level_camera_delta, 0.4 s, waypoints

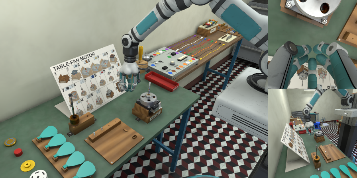R 3 632 925, 1 98 -19, -96 -4 -27, 17, tips 0 -17 146, 16 -5 147, 9 13 147, -9 13 147, -16 -5 147. Base. Camera 761, 2 57 82, 100 -4 0

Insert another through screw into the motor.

R405513481508509500501i500500500m500500500r500500500l500500500 B500500500
